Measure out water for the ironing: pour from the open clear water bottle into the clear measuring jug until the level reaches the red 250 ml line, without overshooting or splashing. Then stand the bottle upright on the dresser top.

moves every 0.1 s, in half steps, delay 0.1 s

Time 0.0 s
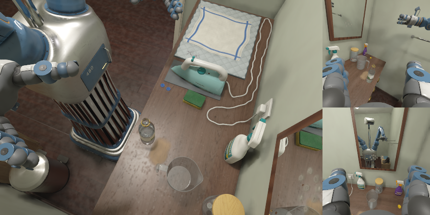C565 R458570276596507473473505404115t500428616i515570617m485570617e359523335 L497615389499507400405469499114t500572616i515429617m485429617e467541455

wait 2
R503506499
R507514499499498502500
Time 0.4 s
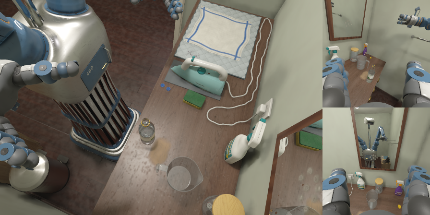C565 R458571276596507473473505404115t500428616i515570617m485570617e359523334 L497615389499507400405469499114t500572616i515429617m485429617e467541455

R513526500501496503500
R518536500501494503500
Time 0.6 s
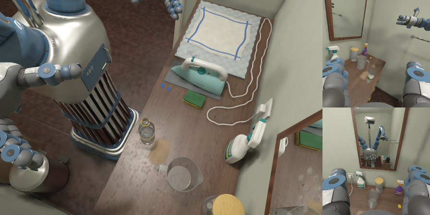C565 R459574276596508475474505403115t500428616i515570617m485570617e361523332 L497615389499507400405469499114t500572616i515429617m485429617e467541455

R520546501501494503500
R523554502502494505500
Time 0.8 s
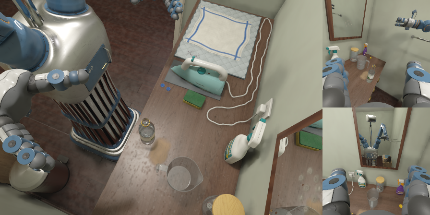C565 R462578276597509477477505403115t500428616i515570617m485570617e365523328 L497615389499507400405469499114t500572616i515429617m485429617e467541455

R525564503502492505500
R526574506502492505500
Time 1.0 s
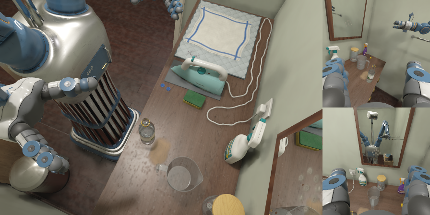C565 R464585277597511480479505402115t500428616i515570617m485570617e370524322 L497615389499507400405469499114t500572616i515429617m485429617e467541455

R525584508502492505500
R524590509502492505500
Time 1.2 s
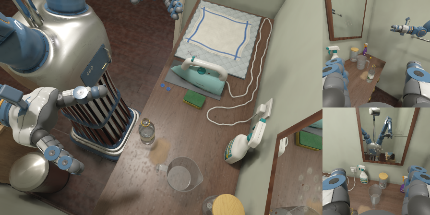C565 R467594278598513483482505402115t500428616i515570617m485570617e377526316 L497615389499507400405469499114t500572616i515429617m485429617e467541455

R521596512502492505500
R516602517502492505500
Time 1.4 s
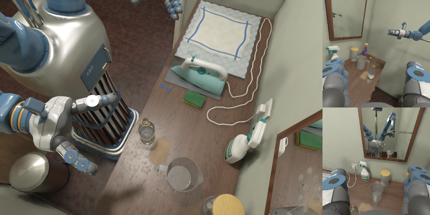C565 R470605279598516486485506401115t500428616i515570617m485570617e384530308 L497615389499507400405469499114t500572616i515429617m485429617e467541455

R512606521502494505500
R508608526502496505500
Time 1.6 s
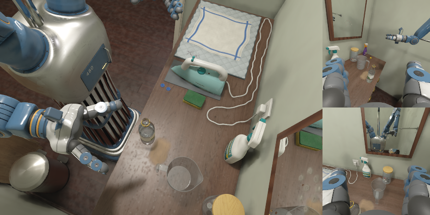C565 R471614280598517488487506401115t500428616i515570617m485570617e388532304 L497615389499507400405469499114t500572616i515429617m485429617e467541455

R502610532502496505500
R497610534501498507500
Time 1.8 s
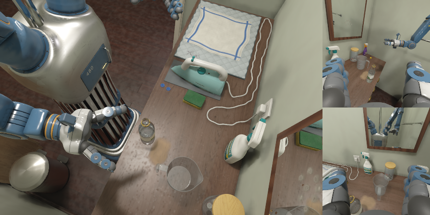C565 R472629284598519490489507401115t500428616i515570617m485570617e401543293 L497615389499507400405469499114t500572616i515429617m485429617e467541455

R491608538501498507500
R485604541501498507500
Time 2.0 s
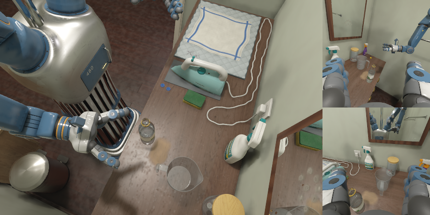C565 R471641288597522491489507401115t500428616i515570617m485570617e408552287 L497615389499507400405469499114t500572616i515429617m485429617e467541455

R481600544498500508500
R476594546498500508500
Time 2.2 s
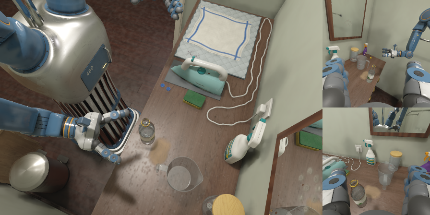C565 R469652293596525491489506401115t500428616i515570617m485570617e414563283 L497615389499507400405469499114t500572616i515429617m485429617e467541455

R472588549498500508500
R470580548498500508500e543590485
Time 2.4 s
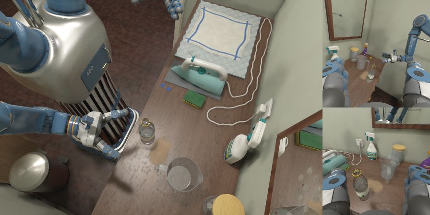C565 R467659297596527491489505401115t500428616i515570617m485570617e416568281 L497615389499507400405469499114t500572616i515429617m485429617e467541455

R469572547497500510500e538586494
R470564543497500510500e529578496
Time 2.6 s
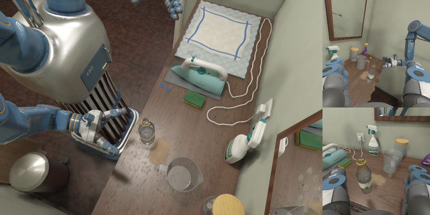C565 R463670303595531491489504401115t500428616i515570617m485570617e423583279 L497615389499507400405469499114t500572616i515429617m485429617e467541455

R471554542497500507500e522568495
R474546536497500507500e520560501
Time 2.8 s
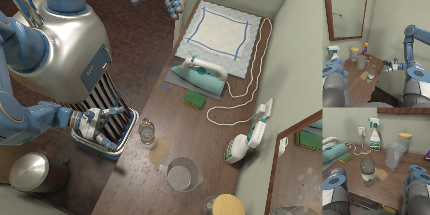C565 R460676308594533490489502401115t500428616i515570617m485570617e425591279 L497615389499507400405469499114t500572616i515429617m485429617e467541455

R476538531497500505500
R479528525498498504500
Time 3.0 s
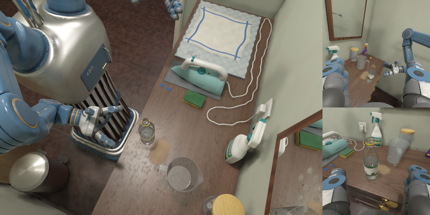C565 R457680311593535490489501401115t500428616i515570617m485570617e427597279 L497615389499507400405469499114t500572616i515429617m485429617e467541455

R483520521500500504500
R489514513500500504500
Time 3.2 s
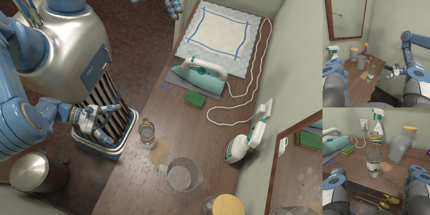C565 R455683314592537490489500401115t500428616i515570617m485570617e427601279 L497615389499507400405469499114t500572616i515429617m485429617e467541455

R495508506
hold
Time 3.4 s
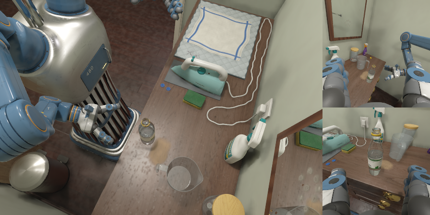C565 R455684314592538490489500401115t500428616i515570617m485570617e427602279 L497615389499507400405469499114t500572616i515429617m485429617e467541455

hold
R512516499498500495500t500501500i500498500m500498500
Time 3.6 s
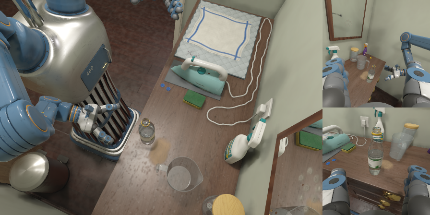C565 R455684314592538490489500401115t500428616i515570617m485570617e427602279 L497615389499507400405469499114t500572616i515429617m485429617e467541455

R525536499499500488500t500507500i500492500m500492500
R538546499500500487500t500512500i500488500m500488500
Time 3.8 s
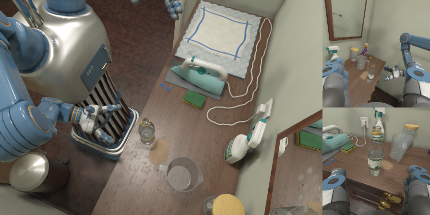C565 R457688314594534490489500401115t500430616i515567618m485567618e428607280 L497615389499507400405469499114t500572616i515429617m485429617e467541455

R548548497498500486500t500511499i500489499m500489499
R558548495498500486500t500506500i500500499m500500499
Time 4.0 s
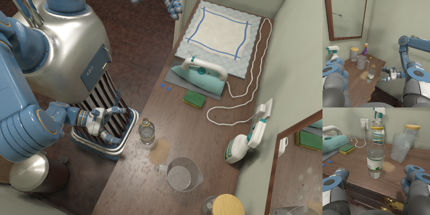C565 R463693314595529490489500401098t500438616i515559618m485559618e429613281 L497615389499507400405469499114t500572616i515429617m485429617e467541455

R565546494499500488500t500509501i500493501m500493501
R567538495499500493500t500503500i500497500m500497500
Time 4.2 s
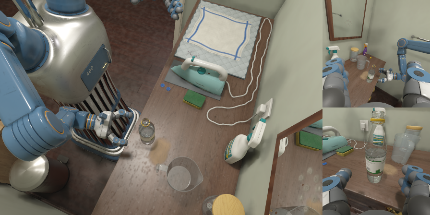C565 R470698313597524490489500401095t500441616i515559618m485559618e430618283 L497615389499507400405469499114t500572616i515429617m485429617e467541455

R563528495500500496500t500507501i500493501m500493501
R554518495500500496500t500499499i500500499m500500499
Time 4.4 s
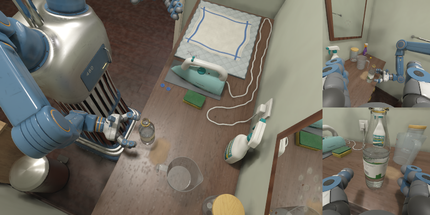C565 R476701313597522490490500401089t500444617i515556618m485556618e431619284 L497615389499507400405469499114t500572616i515429617m485429617e467541455

R545512495t500504500i500497500m500497500
R535508497t500497499i500501499m500501499
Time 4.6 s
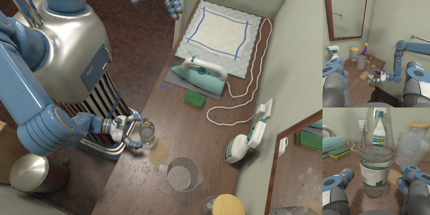C565 R482703312597521490489500401087t500445617i515555618m485555618e434621286 L497615389499507400405469499114t500572616i515429617m485429617e467541455

R526504497
R514502498
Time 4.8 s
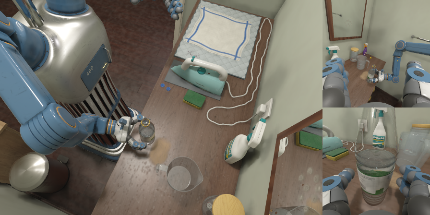C565 R485704311597521490489500401088t500444616i515555617m485555617e435621287 L497615389499507400405469499114t500572616i515429617m485429617e467541455

Ri500501500m500501500
hold
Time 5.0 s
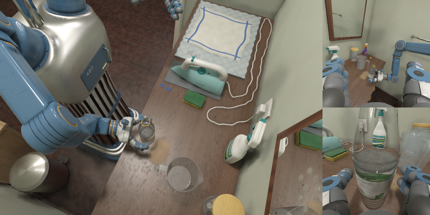C565 R486704311597521490489500401090t500443616i515555617m485555617e435621287 L497615389499507400405469499114t500572616i515429617m485429617e467541455

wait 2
Rt500503500i500497500m500497500
Rt500505500i500495500m500495500
Rt500505500i500495500m500495500
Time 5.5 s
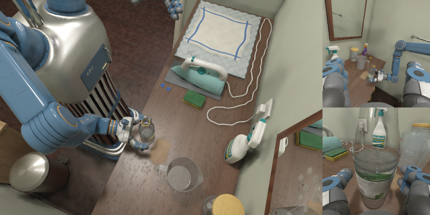C565 R486704311597521490489500401088t500444616i515554617m485554617e435621287 L497615389499507400405469499114t500572616i515429617m485429617e467541455

Rt500505500i500495500m500495500
Rt500505500i500495500m500495500
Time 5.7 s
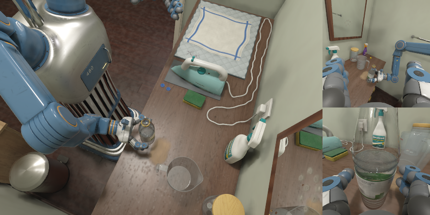C565 R486704311597521490489500401082t500447616i515552617m485552617e435621287 L497615389499507400405469499114t500572616i515429617m485429617e467541455

Rt500505500i500495500m500495500
Rt500505500i500495500m500495500
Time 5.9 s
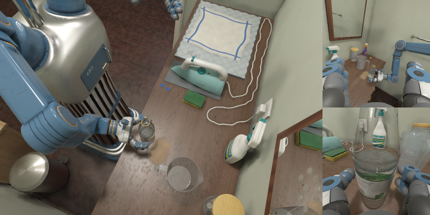C565 R486704311597521490489500401077t500450616i515549617m485549617e435621287 L497615389499507400405469499114t500572616i515429617m485429617e467541455

Rt500505500i500495500m500495500
Rt500505500i500495500m500495500
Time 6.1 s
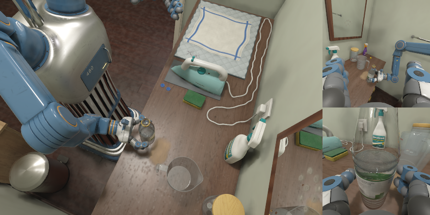C565 R486704311597521490489500401071t500452616i515546617m485546617e435621287 L497615389499507400405469499114t500572616i515429617m485429617e467541455

Rt500505500i500495500m500495500
Rt500505500i500495500m500495500
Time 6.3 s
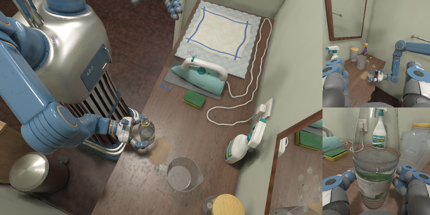C565 R486704311597521490489500401066t500455616i515544617m485544617e435621287 L497615389499507400405469499114t500572616i515429617m485429617e467541455

Rt500500499i500495500m500495500
Rt500499500i500495500m500495500
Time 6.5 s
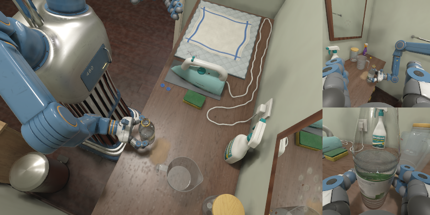C565 R486704311597521490489500401062t500457616i515541617m485541617e435621287 L497615389499507400405469499114t500572616i515429617m485429617e467541455

Ri500495500m500495500
Ri500495500m500495500
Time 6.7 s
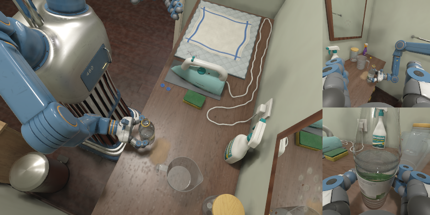C565 R486704311597521490489500401060t500456616i515539617m485539617e435621287 L497615389499507400405469499114t500572616i515429617m485429617e467541455

Rt500502500i500499500m500499500
Rt500507499i500497499m500497499
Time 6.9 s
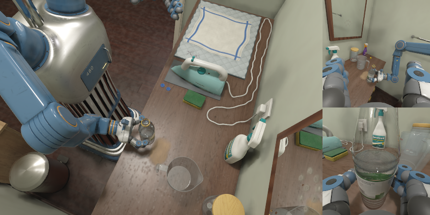C565 R486704311597521490489500401059t500455616i515537617m485537618e435621287 L497615389499507400405469499114t500572616i515429617m485429617e467541455

Rt500510499i500495499m500495499
R499496502t500511498i500494498m500494498
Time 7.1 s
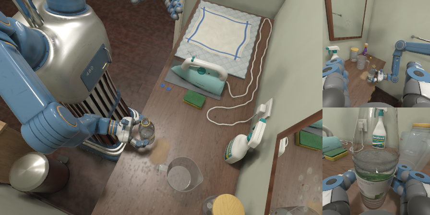C565 R486704311597521490489500401058t500457616i515537617m485537617e435621287 L497615389499507400405469499114t500572616i515429617m485429617e467541455

R503482499t500511498i500492498m500492498
R510466498504502497500i500491498m500491498
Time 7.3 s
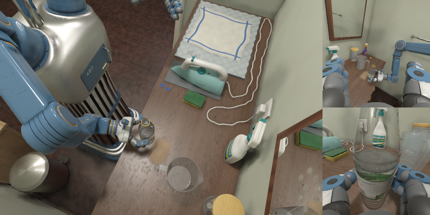C565 R486704311597521490489500401055t500459616i515537617m484537617e435620287 L497615389499507400405469499114t500572616i515429617m485429617e467541455

R527454495511506496500
R543450494516510494500
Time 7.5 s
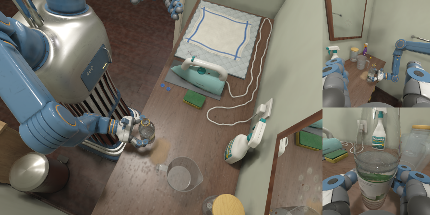C565 R488700311597520489488502401054t500460615i514536617m484536617e435616286 L497615389499507400405469499114t500572616i515429617m485429617e467541455

R559452488521512493500m501493499
R566460487526514492500
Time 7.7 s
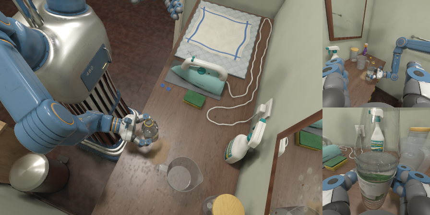C565 R493694310597519486484509402053t500460615i514536617m484535617e435613286 L497615389499507400405469499114t500572616i515429617m485429617e467541455

R569470486528514492500
R569476486528514492500
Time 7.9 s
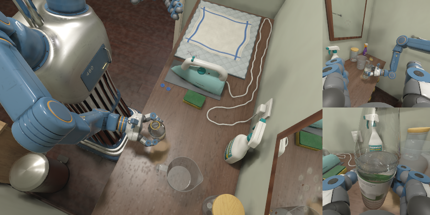C565 R499691309597518484481517403053t500460615i514536617m484536617e436612286 L497615389499507400405469499114t500572616i515429617m485429617e467541455

R567482486528514492500
R566484487528514492500
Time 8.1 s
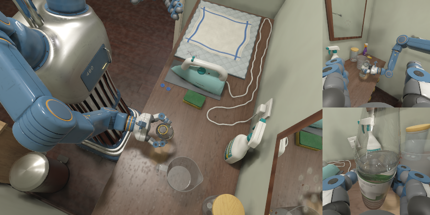C565 R507689307597517480476528407053t500460615i514536617m484536617e436611286 L497615389499507400405469499114t500572616i515429617m485429617e467541455

R562488486529514490500
R560490487529514490500
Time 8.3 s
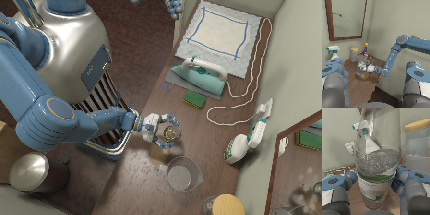C565 R516687305596516476472542414053t500460615i514536617m484536617e438613288 L497615389499507400405469499114t500572616i515429617m485429617e467541455

R558494486528512492500
R557494488529512490500
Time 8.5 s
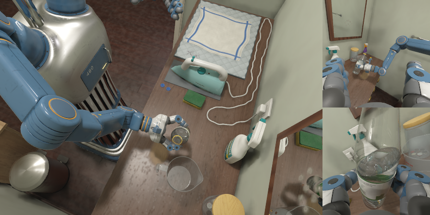C565 R523686303595515473469552420053t500460615i515536617m484536617e439615289 L497615389499507400405469499114t500572616i515429617m485429617e467541455

R550496489529512490500
R543496490527510491500
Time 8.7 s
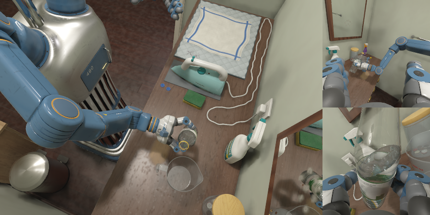C565 R529686302594514470468562428053t500460615i515536617m484536617e440618291 L497615389499507400405469499114t500572616i515429617m485429617e467541455

R534498490525506490500
R524498492522504491500
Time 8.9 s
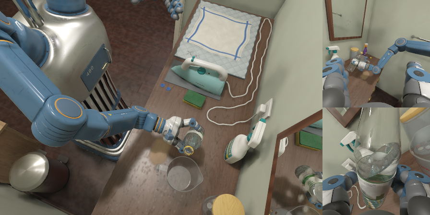C565 R534686301594514468468570436053t500460615i515536617m484536617e440620292 L498615389499507400405469499114t500572616i515429617m485429617e467541455

R512498494517504493500
R504498497512502494500
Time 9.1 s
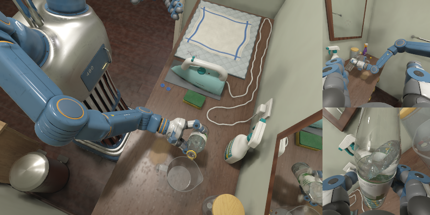C565 R536686300594513468470576442053t500460615i515536617m484536617e440621292 L498615389499507400405469499114t500572616i515429617m485429617e467541455

R500500500506500496500
hold
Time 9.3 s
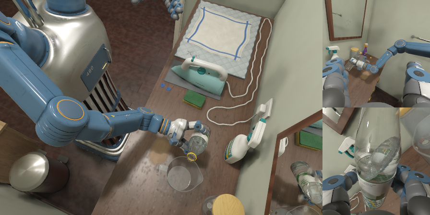C565 R536686299594513468471578445053t500460615i515536617m484536617e439622292 L497615389499507400405469499114t500572616i515429617m485429617e467541455

Ri501492499m501492498
R498496499500500500500
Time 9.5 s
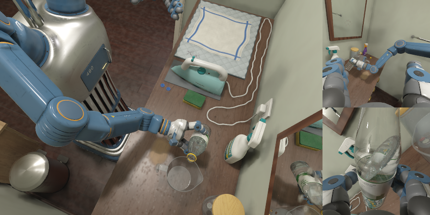C565 R536686300594513468471579446053t500460615i515536617m484536617e439622292 L497615389499507400405469499114t500572616i515429617m485429617e467541455

hold
R499498502506500496500
